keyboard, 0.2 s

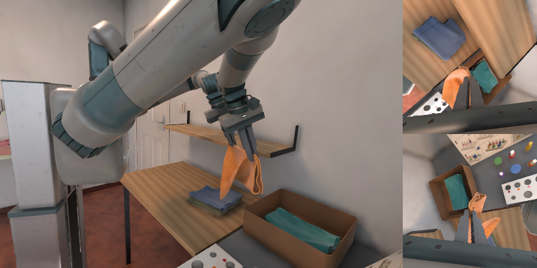R 178 185 624, 38 91 17, -89 41 -19, 7. L 140 184 810, 40 91 8, 89 -41 19, 4. Base. Camera 564, 1 19 98, 100 -4 0

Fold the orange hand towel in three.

R> x1 B -1 1 0.1
